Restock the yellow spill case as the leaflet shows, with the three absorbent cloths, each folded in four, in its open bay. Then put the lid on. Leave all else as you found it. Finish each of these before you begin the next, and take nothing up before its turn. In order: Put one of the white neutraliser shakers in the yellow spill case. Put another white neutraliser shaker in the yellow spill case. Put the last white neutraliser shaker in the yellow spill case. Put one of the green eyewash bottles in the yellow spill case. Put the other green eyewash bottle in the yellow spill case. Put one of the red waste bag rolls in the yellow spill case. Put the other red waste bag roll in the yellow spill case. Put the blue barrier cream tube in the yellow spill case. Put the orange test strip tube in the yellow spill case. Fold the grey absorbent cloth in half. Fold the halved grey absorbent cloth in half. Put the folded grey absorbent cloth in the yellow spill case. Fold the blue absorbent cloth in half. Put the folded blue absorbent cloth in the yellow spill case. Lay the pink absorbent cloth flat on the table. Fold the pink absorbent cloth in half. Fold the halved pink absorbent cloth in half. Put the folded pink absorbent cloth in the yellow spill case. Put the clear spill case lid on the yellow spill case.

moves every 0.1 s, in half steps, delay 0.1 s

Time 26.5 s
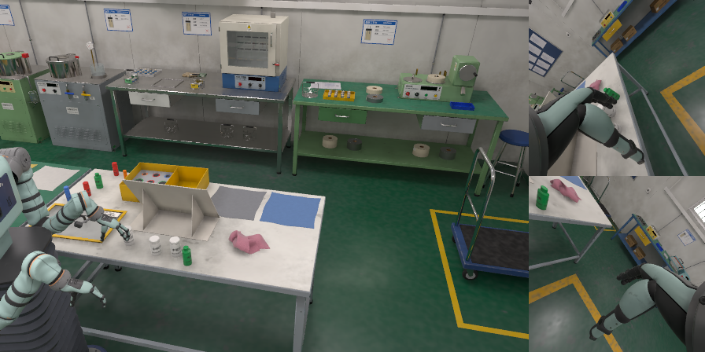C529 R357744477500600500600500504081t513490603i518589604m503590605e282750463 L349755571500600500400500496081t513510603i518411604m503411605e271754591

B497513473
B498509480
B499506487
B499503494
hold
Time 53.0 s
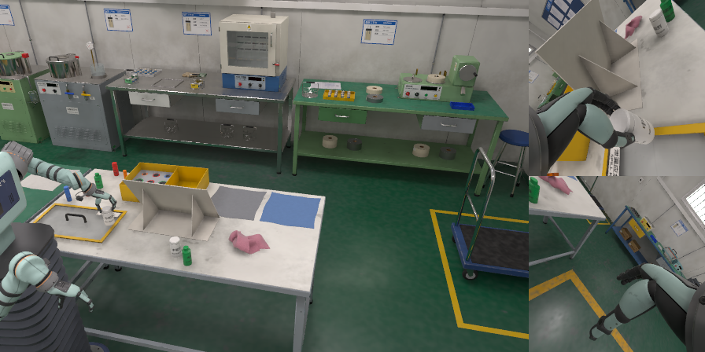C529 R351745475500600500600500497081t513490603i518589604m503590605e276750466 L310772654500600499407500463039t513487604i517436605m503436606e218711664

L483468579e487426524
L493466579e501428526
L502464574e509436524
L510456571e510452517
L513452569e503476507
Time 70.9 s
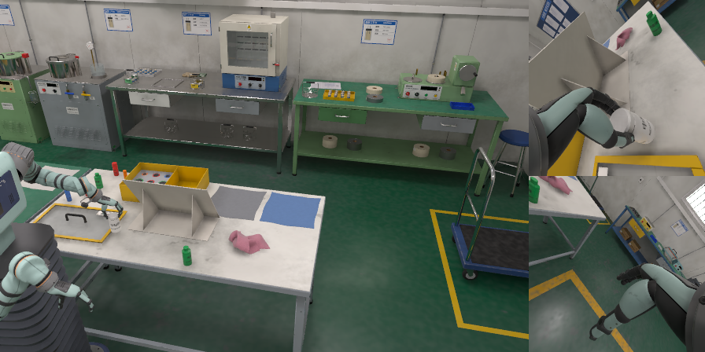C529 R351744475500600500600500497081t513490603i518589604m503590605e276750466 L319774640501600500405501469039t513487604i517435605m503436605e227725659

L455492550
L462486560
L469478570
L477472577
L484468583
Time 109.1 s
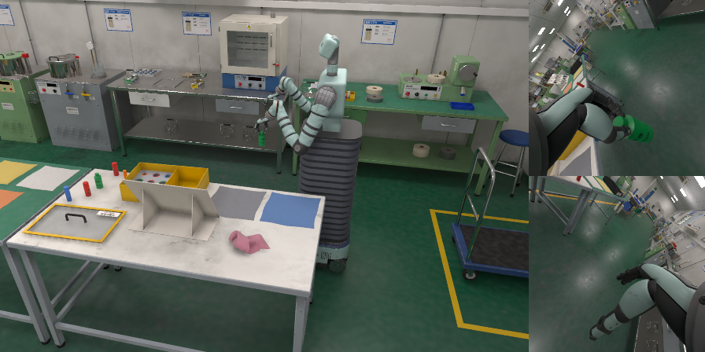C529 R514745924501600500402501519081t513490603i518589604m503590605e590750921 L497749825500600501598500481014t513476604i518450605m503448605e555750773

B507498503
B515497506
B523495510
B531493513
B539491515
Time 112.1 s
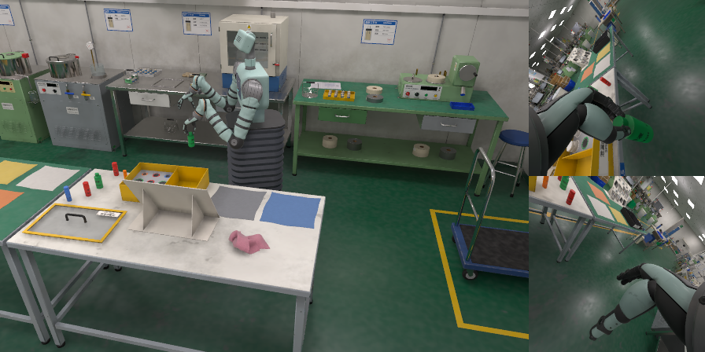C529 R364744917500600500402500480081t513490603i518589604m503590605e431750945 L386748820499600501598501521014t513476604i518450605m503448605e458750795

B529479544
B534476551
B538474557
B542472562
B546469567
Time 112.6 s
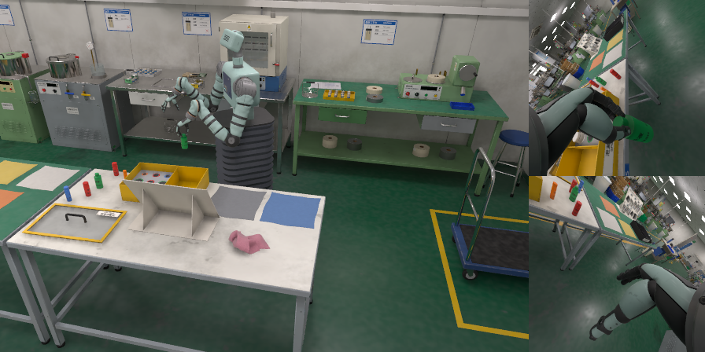C529 R335744904500600500408500462081t513490603i518589604m503590605e395750942 L376749812500600500592500539014t513476604i518450605m503448605e451750801

B549468572
B551467575
B552465578
B554464580
B555464580
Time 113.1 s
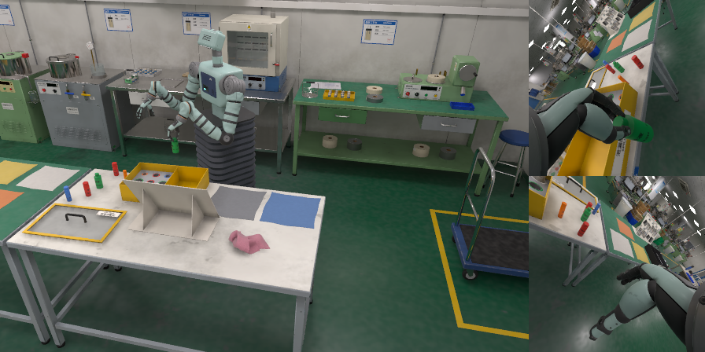C529 R299745872500600500423500437081t513490603i518589604m503590605e345750926 L365749796500600500577500564014t513476604i518450605m503448605e440750807

B554465579
B554465579
B553465578
B551466575
B548468571
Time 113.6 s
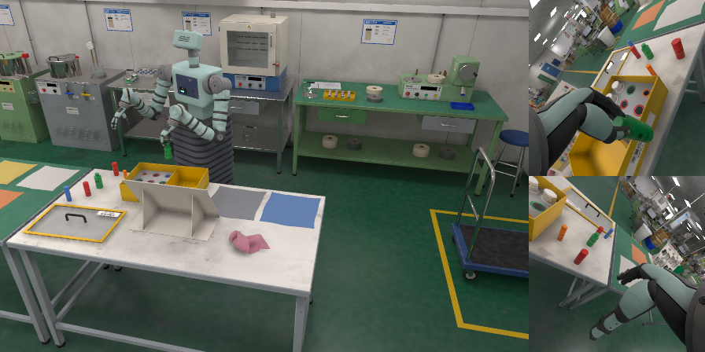C529 R273745829500600500445501416081t513490603i518589604m503590605e301750895 L359749776500600500554500584014t513476604i518450605m503448605e428750810

B545470567
B541472561
B537475555
B533477550
B529480543
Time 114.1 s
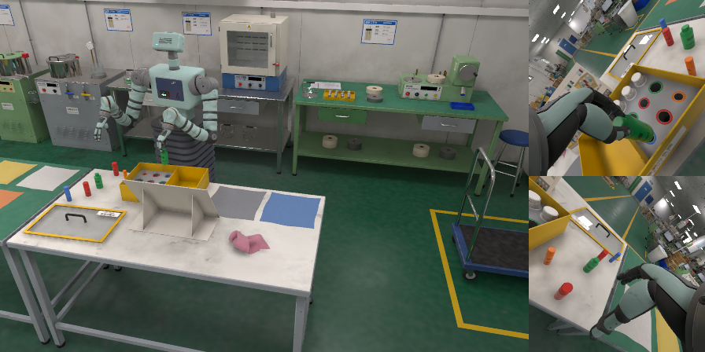C529 R263745791500600500467501406081t513490603i518589604m503590605e276750863 L358749760500600500533500595014t513476604i518450605m503448605e418750810

B523484535
B518487527
B513491519
B507495511
hold
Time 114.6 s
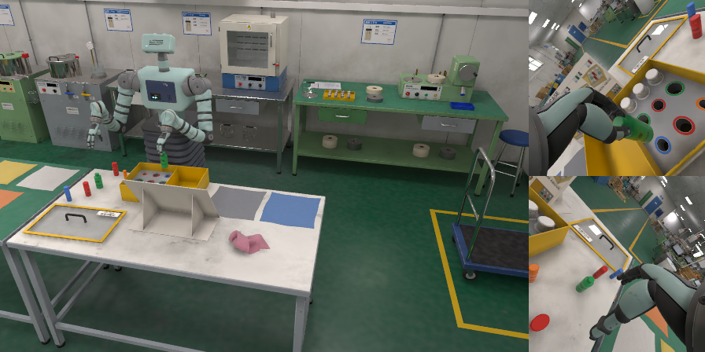C529 R261745772500600501478501403081t513490603i518589604m503590605e267750848 L360749753500600500522500598014t513476604i518450605m503448605e414750809

hold
hold
hold
hold
L497500490
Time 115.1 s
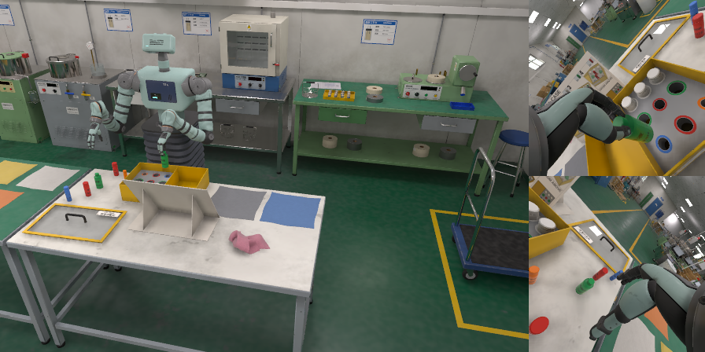C529 R262744773500600500478500402081t513490603i518589604m503590605e267750848 L360749753499600500522500598014t513476604i518450605m503448605e414750809

L497502484500502500500
L496506478
L494510469500502500500
L494518465500504500500
L493524463498504501500
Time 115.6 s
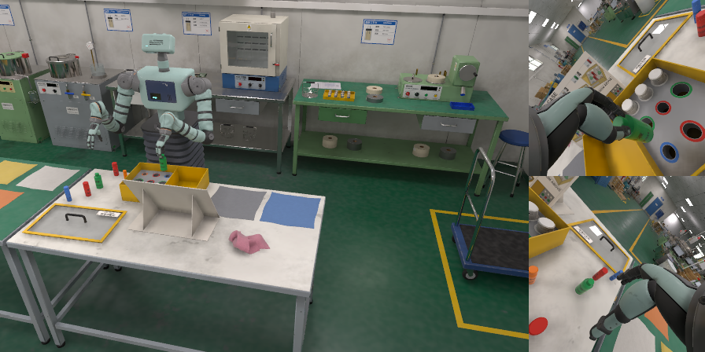C529 R262745772500600500478500402081t513490603i518589604m503590605e267750848 L359752746500600501523499597014t513476604i518450605m503448605e416747804

L494528469498504501500
L497530475
L498530481
L498530487
L499524494
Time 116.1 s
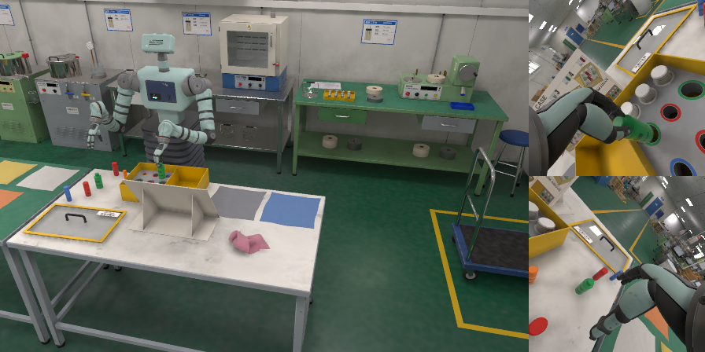C529 R262745772500600500478500402081t513490603i518589604m503590605e267750848 L357761738500600500526500597014t513476604i518450605m503448605e419745801

L501516497500500500500
hold
L501500502
hold
hold
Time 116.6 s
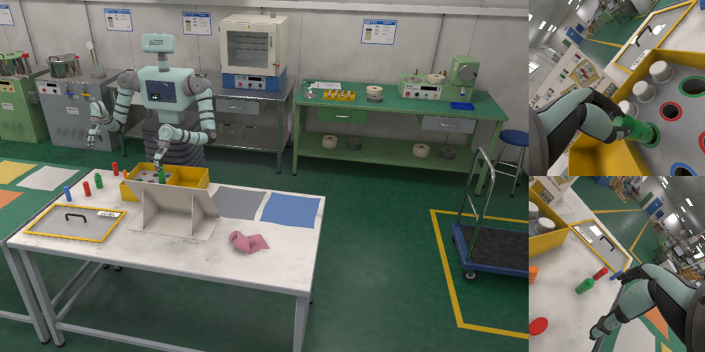C529 R262745772500600500478500402081t513490603i518589604m503590605e267750848 L357764737500600500526500597014t513476604i518450605m503448605e420745801

hold
L500500504
L500502504
L502504504
L501508502
L501508502
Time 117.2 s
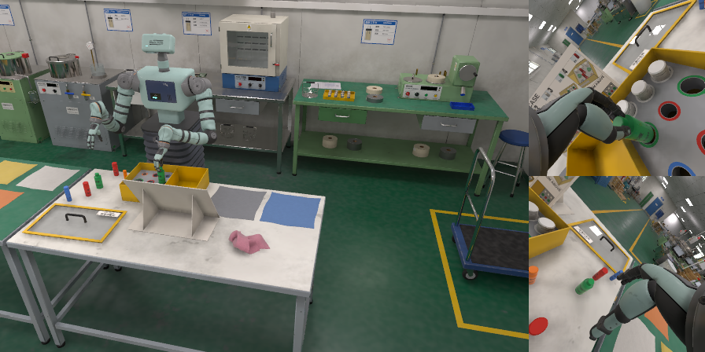C529 R262745772500600500478500402081t513490603i518589604m503590605e267750848 L357766738500600500526500597014t513476604i518450605m503448605e420746802

L501508502
L501508502
L501506502
L501506502e507496497
L501508502
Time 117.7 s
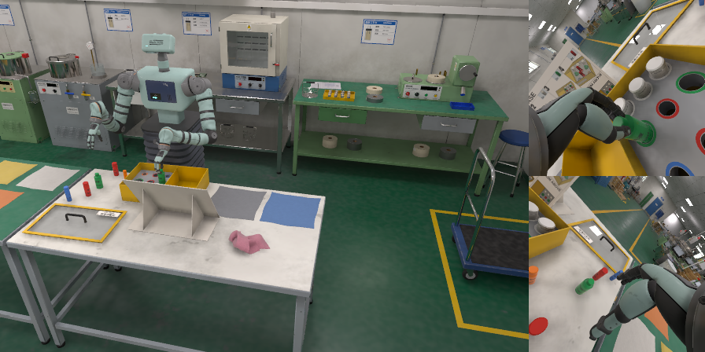C529 R262745772500600500478500402081t513490603i518589604m503590605e267750848 L357769738500600500526500597014t513476604i518450605m503448605e421746802

L503508501
L503508501
L501508502
L499508503
L501508502
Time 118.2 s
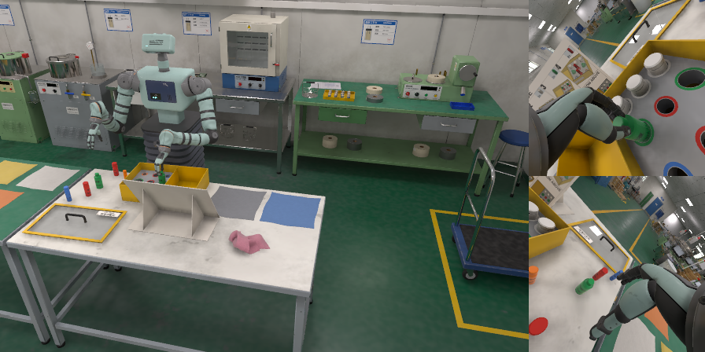C529 R262745772500600500478500402081t513490603i518589604m503590605e267750848 L357772738500600500526500597014t513476604i518450605m503448605e422746803

L501506502
L502506504
L502508504
L501508502
L501508502
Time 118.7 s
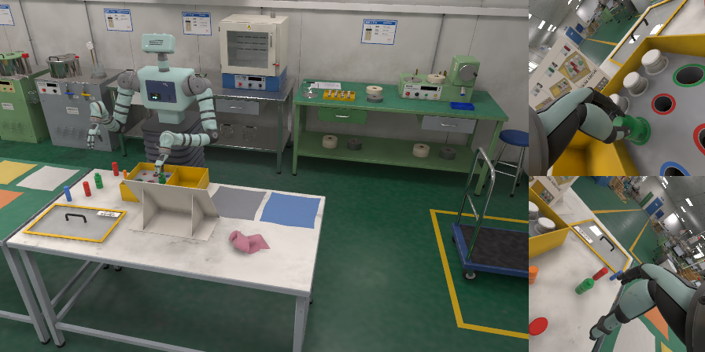C529 R262745772500600500478500402081t513490603i518589604m503590605e267750848 L357775738500600500526500597014t513476604i518450605m503448605e422746804

L501508502
L501508502
L501508502
L501508502
L501506502
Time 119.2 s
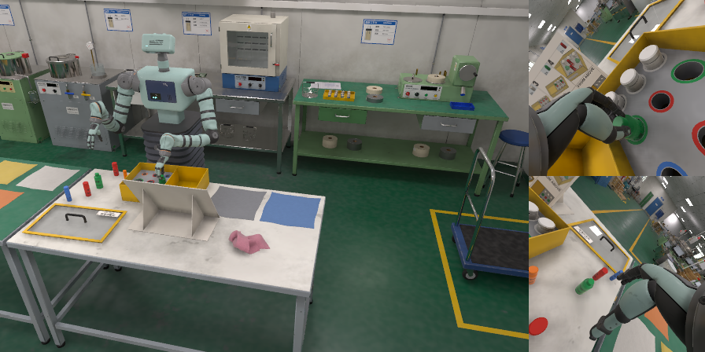C529 R262745772500600500478500402081t513490603i518589604m503590605e267750848 L357779738500600500526500597014t513476604i518450605m503448605e423746804

L501506502
L501506502
L501504502
hold
hold
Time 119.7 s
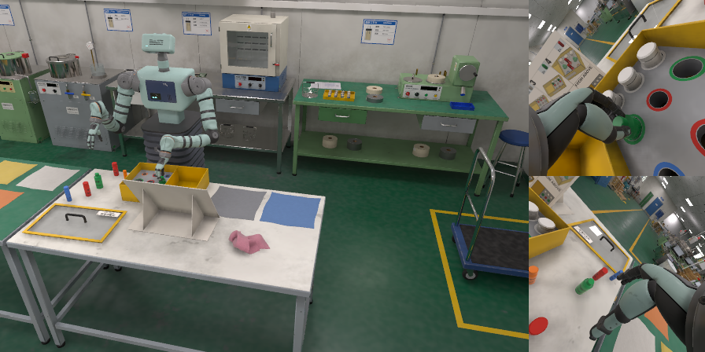C529 R262745773500600500478500402081t513490603i518589604m503590605e267750848 L357780738500600500526500597014t513476604i518450605m503448605e423746804

hold
L503498501
hold
L501498502
L501498502
L501496502
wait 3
Lt502487496i499507497m501505498
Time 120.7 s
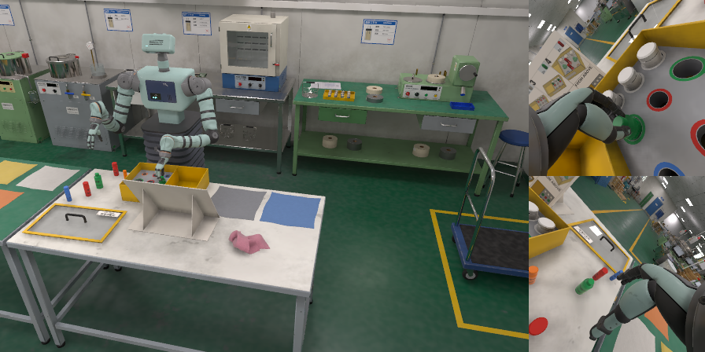C529 R262745772500600500478500402081t513490603i518589604m503590605e267750848 L357780738500600500526500597014t513476604i518450605m503448605e422746804

Lt500496499i500502499m500501499
Lt500501500i500499500m500499500
Lt500501500i500499500m500499500
Lt500502500i500498500m500498500
Lt500502500i500498500m500498500
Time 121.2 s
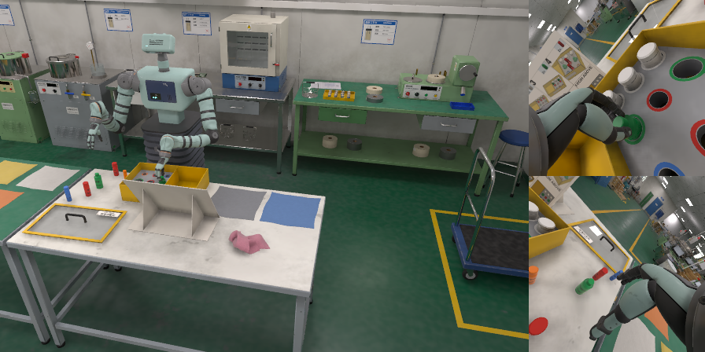C529 R262745772500600500478500402081t513490603i518589604m503590605e267750848 L357780738500600500526500597019t513478605i518448605m503446605e422746804

Lt500506500i500492500m500493500
Lt500506500i500491500m500492500
hold
L501498502
hold
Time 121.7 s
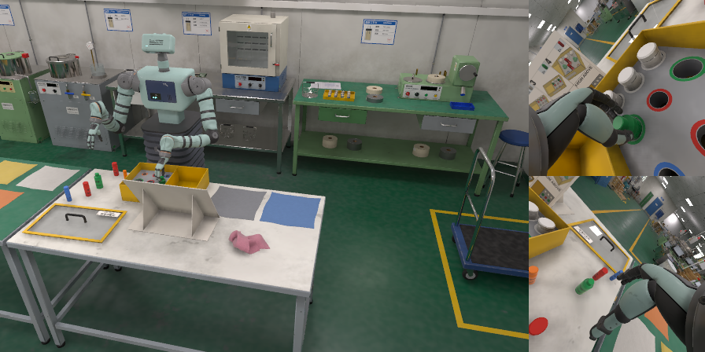C529 R262745772500600500478500402081t513490603i518589604m503590605e267750848 L357780738500600500526500597034t513484605i518438605m503438605e422746804

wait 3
R503500496t500501500i500499500 L501492502
R505504491500498500500t500502501i500498501m500497500 L501484502
R506508484t500505501i500497501m500498500 L501472502
R505512478500496500500i500496501m500498500 L501462502i500499500
R505514473t500504501i500498501 L501460502
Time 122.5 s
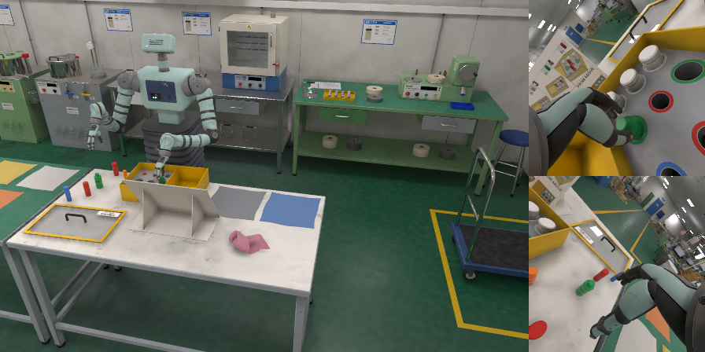C529 R263746769500600501479501402081t513493604i518587605m503588605e267750847 L357776738500600500526500597034t513484605i518438605m503437605e422746804

R507516472498496501500t500510502i500494501m500497500 L504460503t500502500i500497500m500498500
R507520472498494501500t500503500i500498500m500498500 L513462505
R508522474500494500500t500504500i500496500m500495500 L523464507t500503500i500497500m500497500
R508522474500496500500i500498499m500495500 L533468509m500497500
R506522475498496501500t500502499i500497499m500495500 L543470511t500503500i500498500
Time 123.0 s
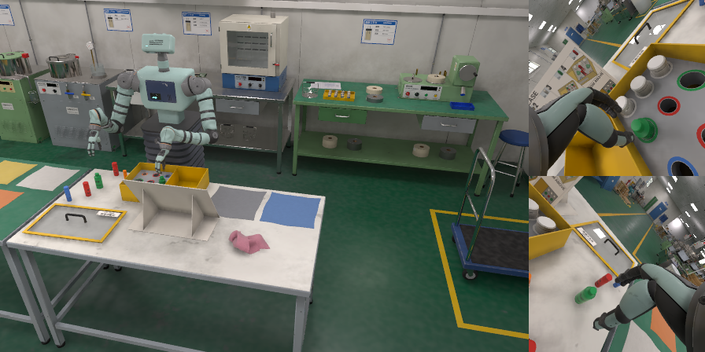C529 R264753761500600501484501401070t513500605i518581606m503584605e266749844 L361766739500600500526500597039t513486605i518435605m503435605e424746804

R505522478498494501500t500503500i500497500m500495500 L550472512t500503500i500497500m500497500
R504524480t500503500i500495500m500495500 L554476512e542492509
R502524481499496498500t500505500i500494500m500495500 L554478510t500503500i500497500m500497500
R500524482499494498500m500495500 L554480510
R499526485498494501500i500495500m500495500 L549480510t500503500i500497500m500497500
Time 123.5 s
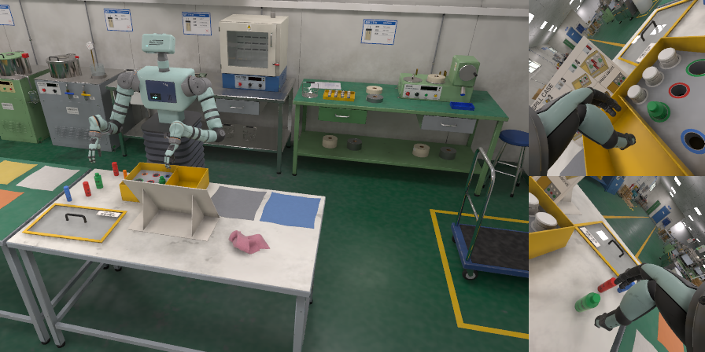C529 R265760755500600501488501401059t513504605i518574605m504576605e265748843 L375760741500600500526500597046t513490605i518431605m503431605e435744808

R500528487498496501500t500504500i500495500m500495500 L545484510499498498500
R498528487t500504500i500495500m500495500 L544486508499496498500t500503500i500497500m500497500
R498528487500498500500t500504500i500495500m500495500 L546486507500494500500
R499530489t500504500m500495500 L547486506500494500500t500503500i499498500m500498500
R498530492t500504500m500496500 L547486506i499498500m500498500
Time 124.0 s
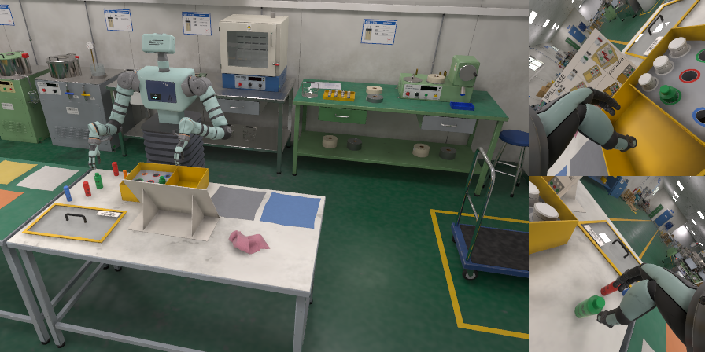C529 R265769750500600500491500400046t513509605i518567605m504569605e264748843 L388756743500600500523500597053t513493605i518428605m503428605e443742813

R500532496t500511499i500493499m500496499 L548488508500496500500t500502500
R500532500t500501500i500499500m500498500 L548490508500494500500t500502500i500498501m500498501
R499528503t500507499i500495499m500497499 L543492506
R499524503t500497500i500503500m500500501 L538492504500496500500t500502500i500499500m500498500
R501518502 L529494504
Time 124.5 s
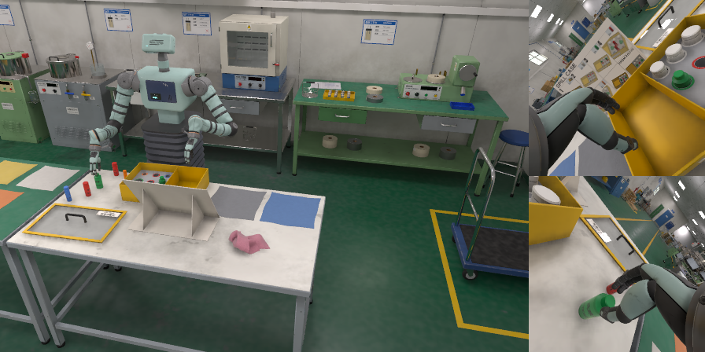C529 R265778749500600500491500400035t513516604i518562605m504564605e265748844 L400754745500600500519500598058t513496605i517425606m503425606e452739818

R500512500 L520498504499498498500
Rm500501500 L510498502i500499500
hold
hold
hold
hold
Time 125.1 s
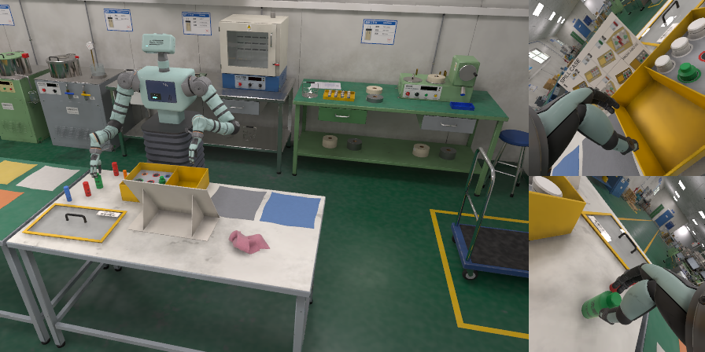C529 R265781749500600500491500400040t513513604i518565605m504566605e265749844 L404753745500600499517501598060t513497605i517424605m503424605e453738820

hold
R500496504 L499498503
hold
R499496503
hold
R501496502
Rt500501501i500498501m500498500
R497498499t500505499i500497500
R495500498t500502500i500498500m500498500
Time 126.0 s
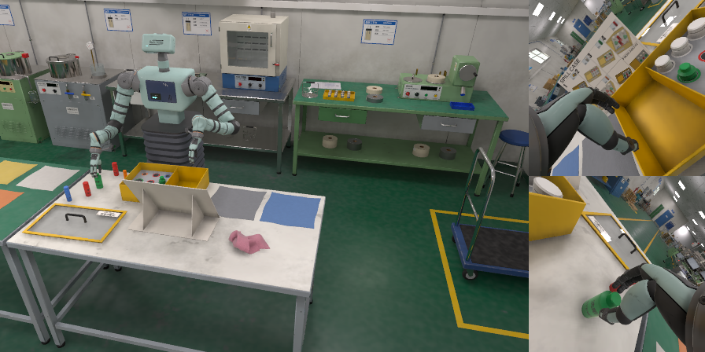C529 R265780749500600500491500400039t513514605i518565605m504565605e265749844 L404754745500600499517501598060t513497605i517424605m503424605e453738820

Rt500505500i500495500m500495500
R498498501t500504500m500495500
Ri500496500m500495500
Rt500504500i500495500m500495500
Rt500503500i500495500m500495500
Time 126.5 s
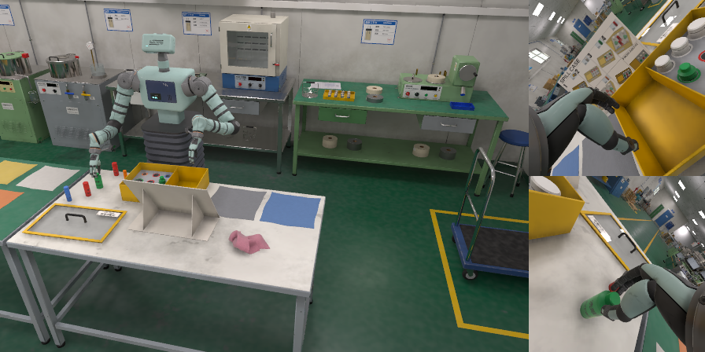C529 R264781749500600500491500400027t513520604i517559605m504559605e264748844 L404754745500600499517501598060t513497605i517424605m503424605e453738820

Rt500503500i500495500m500495500
Rt500504500i500495500m500495500
Ri500495500m500495500
Rt499499500i500495500m500497500
Rt500503499i500498499m500498499
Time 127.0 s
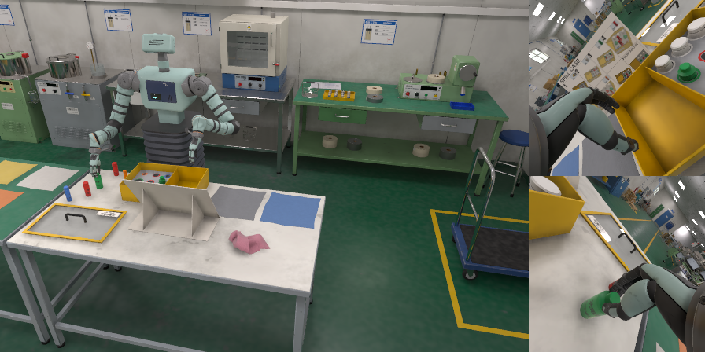C529 R264781749500600500491500400018t513522605i518553606m504553606e264748844 L404754745500600499517501598060t513497605i517424605m503424605e453738820

Rt500511497i500495498m500497498
Rt502519494i500491496m500495497
Rt502520493i499490496m500494497
Rt502519494i499489496m500493497
Rt501515496i499491497m500494498
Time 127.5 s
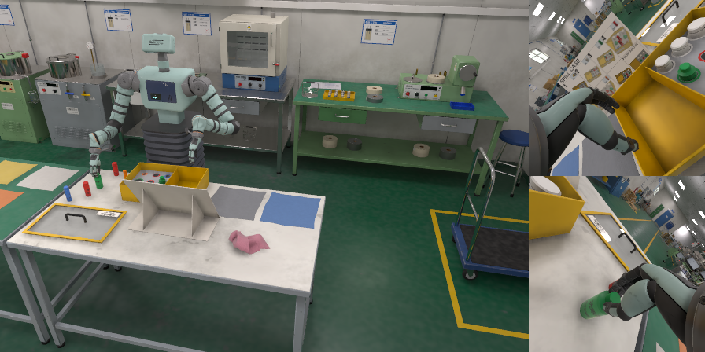C529 R264781749500600500491500400015t513525604i518551605m503553605e264748844 L404754745500600499517501598060t513497605i517424605m503424605e453738820

Rt501512497i500493498m500495498
hold
hold
R501486502
R501474502
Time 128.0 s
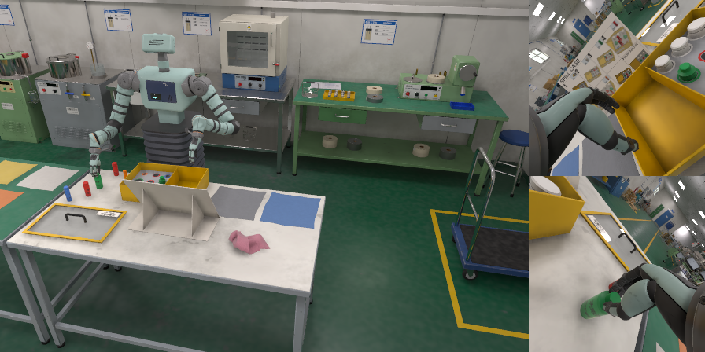C529 R264781749500600500491500400015t513524604i518552605m503553605e264748844 L404754745500600499517501598060t513497605i517424605m503424605e453738820

R503462501
R507450501
R519444502t500514496i499491497m501494498
R531442501t501516495i499490497m501493498
R544444499t501518494i499489496m501493497
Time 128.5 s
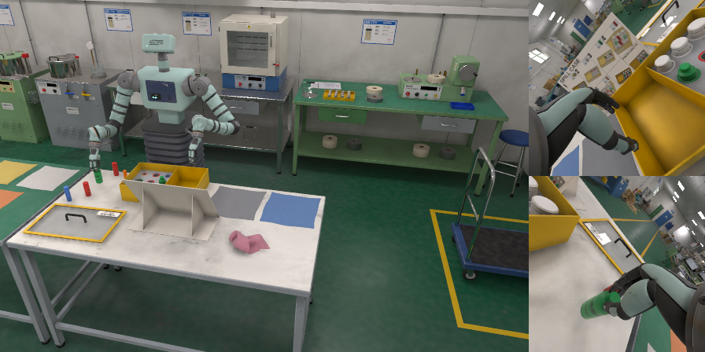C529 R267769749500600500491500400015t513524604i518551605m503553605e266748841 L404754745500600499517501598060t513497605i517424605m503424605e453738820

R554448501
R555454500500498500500
R557458499500496500500e507492477
R559462498500492500500e499488476
R559462498499488498500e498486472
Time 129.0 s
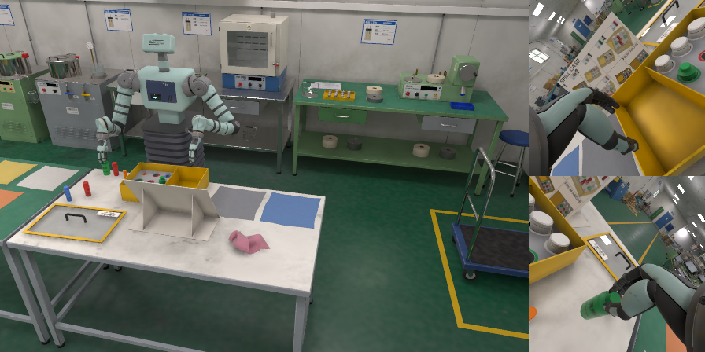C529 R282756748499600500494500400015t513524604i518551605m503553605e271747834 L404754745500600499517501598060t513497605i517424605m503424605e453738820

R561466497499486498500e495484471
R563472497500486500500e508488470
R564476496500486500500e513490472
R569484496499486498500e502486472
R571492495e502484472
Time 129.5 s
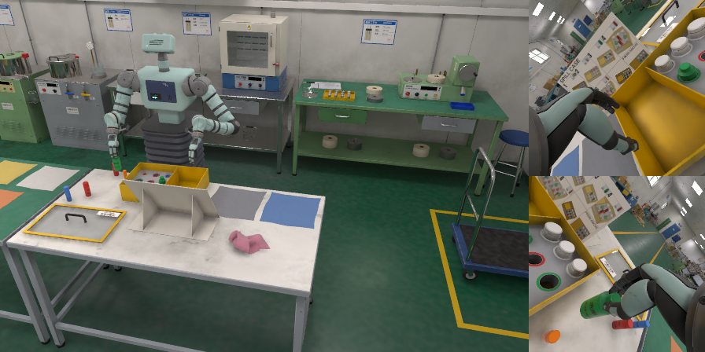C529 R300749747500600500506500400014t513525604i517550605m503553605e272743826 L404754745500600499517501598060t513497605i517424605m503424605e453738820

R572498497e506484471
R572504497e510484471
R566510495e509482472
R552520497e505488482
R535532499e498494492
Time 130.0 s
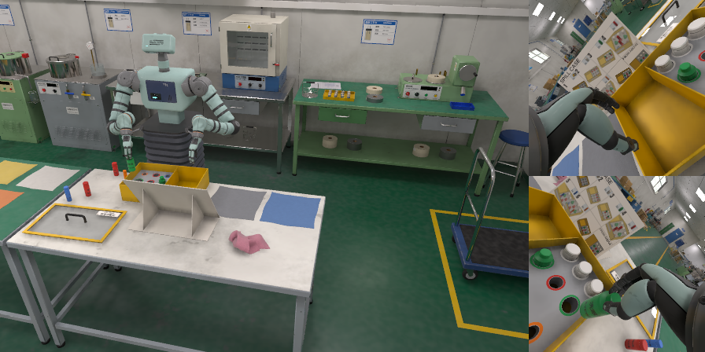C529 R320751745500600500508500400014t513525604i517550605m503553605e274739819 L404754745500600499517501598060t513497605i517424605m503424605e453738820

R518542500e494500501
R504546500e495506509
R501538502
R499524503
R499510503500498500500
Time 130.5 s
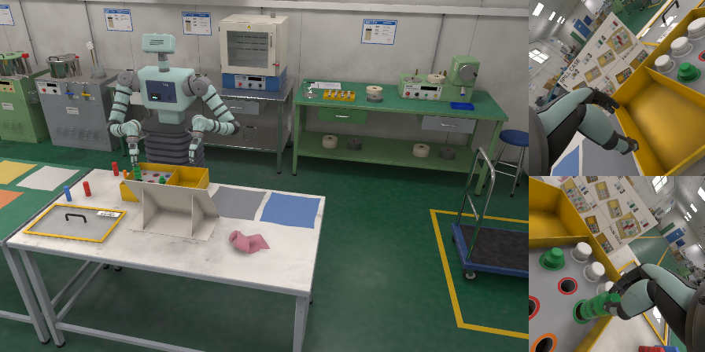C529 R324763744500600499508499400014t513525604i517550605m503553605e273740821 L404754745500600499517501598060t513497605i517424605m503424605e453738820

R499500503
hold
hold
R496498502
R496502502
R498504501
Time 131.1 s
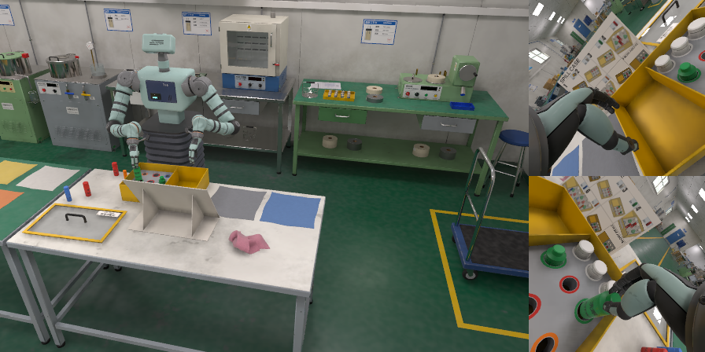C529 R323764744500600500509500400014t513525604i517550605m503553605e273740821 L404754745500600499517501598060t513497605i517424605m503424605e453738820

R498506501
R498508501
R496508502
R497508504
R499508503
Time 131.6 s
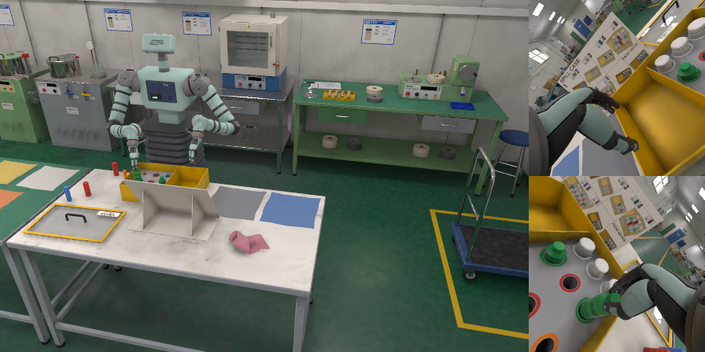C529 R323767744500600500509500400014t513525604i517550605m503553605e272740821 L404754745500600499517501598060t513497605i517424605m503424605e453738820

R499506503
R499506503
R498508501
R498508501
R499508503
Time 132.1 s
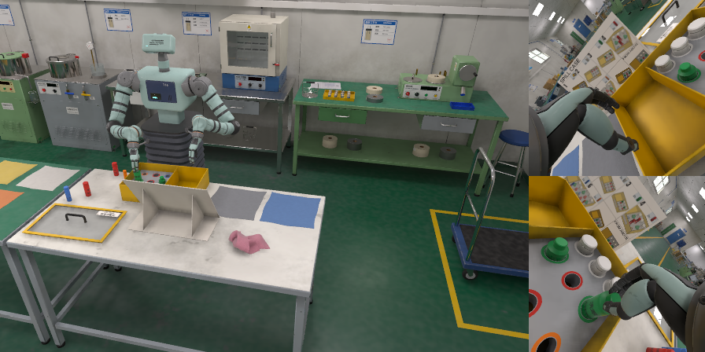C529 R323770744500600500509500400014t513525604i517550605m503553605e272741822 L404754745500600499517501598060t513497605i517424605m503424605e453738820

R499508503
R499506503
R499506503
R499508503
R499508503
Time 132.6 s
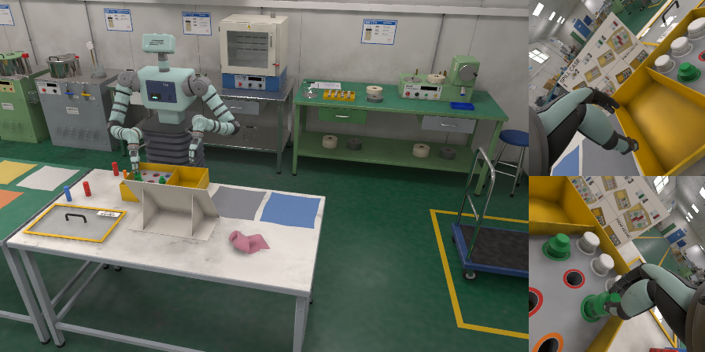C529 R323773744500600500509500400014t513525604i517550605m503553605e272741823 L404754745500600499517501598060t513497605i517424605m503424605e453738820

R499508503
R499508503
R496508502
R496508502
R499506503
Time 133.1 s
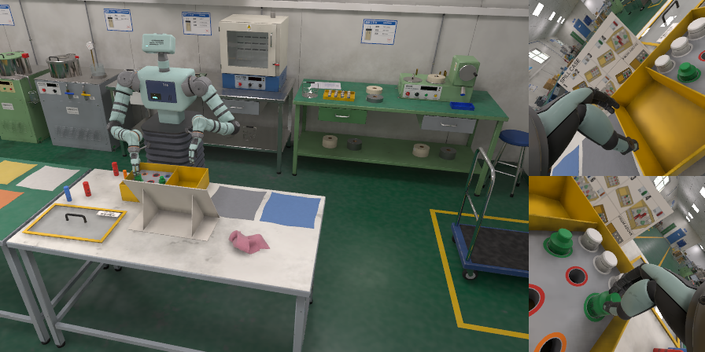C529 R323777744500600500509500400014t513525604i517550605m503553605e272741823 L404754745500600499517501598060t513497605i517424605m503424605e453738820

R499506503
R499508503
R499508503
R499508503
R499506503
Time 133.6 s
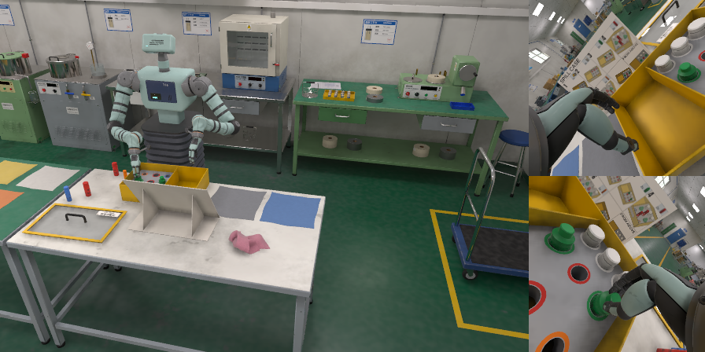C529 R323780744500600500509500400014t513525604i517550605m503553605e273742824 L404754745500600499517501598060t513497605i517424605m503424605e453738820

R499504503
hold
R496496502
Rt500517494i500491497m501492497
hold
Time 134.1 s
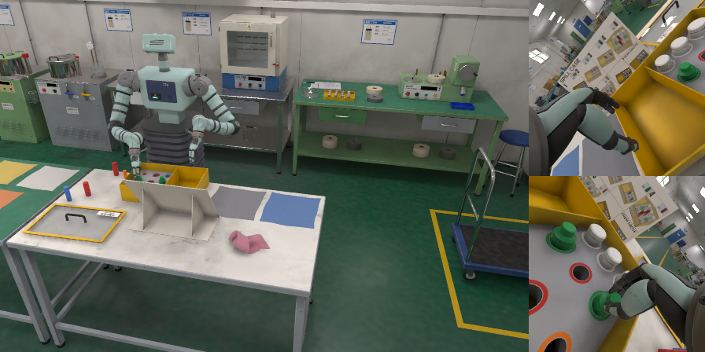C529 R323780744500600500509500400014t513525604i517550605m503553605e273742824 L404754745500600499517501598060t513497605i517424605m503424605e453738820

hold
R499498503
hold
Rt500511497i499495498m500495498
Rt500502500i500499500m500499500
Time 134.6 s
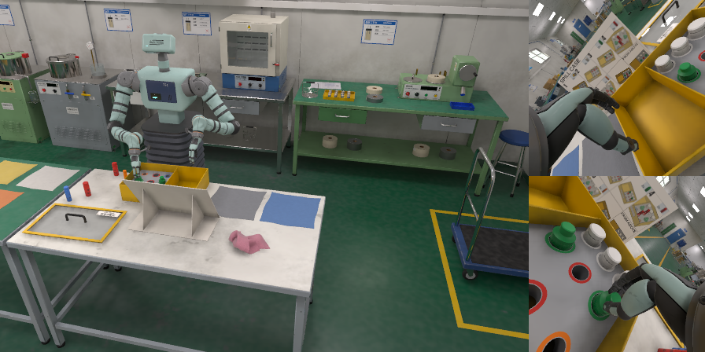C529 R323780744500600500509500400015t513525604i518550605m504553605e273742824 L404754745500600499517501598060t513497605i517424605m503424605e453738820

Rt500499500i500501500m500501500
Rt500499500i500502500m500502500
Rt500499500i500502500m500502500
Rt500498500i500503500m500503500
Rt500492500i500509500m500507500
Ri500509500
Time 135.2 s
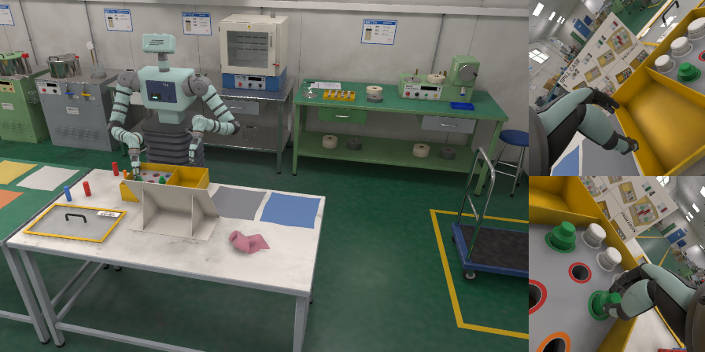C529 R323780744500600500509500400023t513521604i518555605m504558606e273742824 L404754745500600499517501598060t513497605i517424605m503424605e453738820

hold
Rt500499500i499504500
Rm499501500
hold
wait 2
R499482503
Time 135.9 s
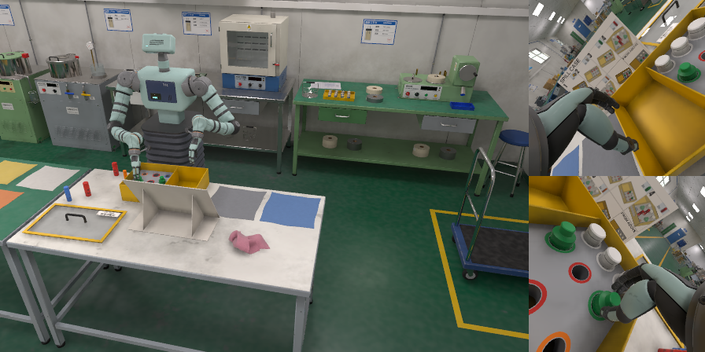C529 R323780744500600500509500400034t513516604i517562605m503563606e273742824 L404754745500600499517501598060t513497605i517424605m503424605e453738820

R499466503
R496458502
R495454503t500498500i500502500m500502500
R479462499
R460472495t500497500i500503500m500503500
